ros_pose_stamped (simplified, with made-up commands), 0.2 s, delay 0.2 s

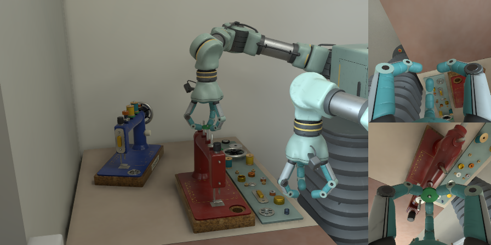R 524 -40 230, 0 0 -100, -100 -4 0, 30, tips 0 -24 132, 20 11 132, -20 11 132. L 359 302 167, 0 0 -100, 95 30 0, 33, tips 0 24 133, 21 -12 132, -21 -12 132. Base. Camera 711 1112 600, -10 -95 -29, -99 11 -3
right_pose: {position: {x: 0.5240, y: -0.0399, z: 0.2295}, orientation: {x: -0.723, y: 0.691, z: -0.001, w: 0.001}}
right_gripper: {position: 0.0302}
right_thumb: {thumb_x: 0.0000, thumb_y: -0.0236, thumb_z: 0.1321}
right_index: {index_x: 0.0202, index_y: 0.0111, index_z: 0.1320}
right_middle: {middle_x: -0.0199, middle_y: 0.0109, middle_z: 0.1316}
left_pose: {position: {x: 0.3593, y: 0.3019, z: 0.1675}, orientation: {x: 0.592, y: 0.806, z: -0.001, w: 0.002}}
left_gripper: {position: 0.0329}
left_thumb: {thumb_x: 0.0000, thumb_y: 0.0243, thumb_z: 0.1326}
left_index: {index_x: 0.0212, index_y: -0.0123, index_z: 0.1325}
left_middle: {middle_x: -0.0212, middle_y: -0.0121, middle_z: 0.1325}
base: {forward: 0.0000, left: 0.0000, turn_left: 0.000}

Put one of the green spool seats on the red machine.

right_pose: {position: {x: 0.5241, y: -0.0397, z: 0.2175}, orientation: {x: -0.723, y: 0.691, z: -0.001, w: 0.000}}
right_gripper: {position: 0.0148}
right_thumb: {thumb_x: 0.0000, thumb_y: -0.0213, thumb_z: 0.1311}
right_index: {index_x: 0.0169, index_y: 0.0091, index_z: 0.1306}
right_middle: {middle_x: -0.0158, middle_y: 0.0088, middle_z: 0.1307}
left_pose: {position: {x: 0.3594, y: 0.3019, z: 0.1675}, orientation: {x: 0.592, y: 0.806, z: 0.000, w: 0.002}}
left_gripper: {position: 0.0332}
left_thumb: {thumb_x: 0.0000, thumb_y: 0.0244, thumb_z: 0.1327}
left_index: {index_x: 0.0214, index_y: -0.0126, index_z: 0.1326}
left_middle: {middle_x: -0.0217, middle_y: -0.0126, middle_z: 0.1326}
base: {forward: 0.0001, left: 0.0000, turn_left: 0.000}
